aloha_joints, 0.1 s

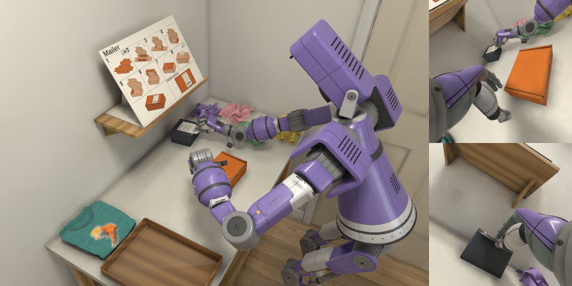R joints 74 11 -71 36 -101 -29 161, 753 -69 862, 79 22 -57, 55 14 82, 0, tips 15 42 124, 21 55 126, 4 56 125, -13 53 122. L joints 57 59 -35 108 70 -63 -6, 496 236 922, 0 0 -100, -77 64 0, 60, tips 15 -9 124, 21 -85 125, 4 -84 126, -12 -85 122. Torso joints 450. Base. Camera -99 953 1875, 46 -62 -64, -80 -60 1
[0.988, 1.028, -0.610, 1.890, 1.219, -1.100, -0.109, 0.63, 0.015, -0.009, 0.124, 0.021, -0.085, 0.125, 0.004, -0.084, 0.126, -0.012, -0.085, 0.122, 1.293, 0.194, -1.232, 0.623, -1.764, -0.514, 2.818, 0.00, 0.015, 0.042, 0.124, 0.021, 0.055, 0.126, 0.004, 0.056, 0.125, -0.013, 0.053, 0.122, 0.450, 0.000, 0.000, 0.000]

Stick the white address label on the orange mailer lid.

[0.990, 1.027, -0.610, 1.890, 1.218, -1.101, -0.110, 0.63, 0.015, -0.009, 0.124, 0.021, -0.084, 0.125, 0.004, -0.084, 0.126, -0.012, -0.085, 0.122, 1.294, 0.192, -1.235, 0.617, -1.764, -0.511, 2.824, 0.00, 0.016, 0.055, 0.119, 0.020, 0.045, 0.122, 0.005, 0.051, 0.123, -0.012, 0.049, 0.121, 0.450, 0.000, 0.000, 0.000]
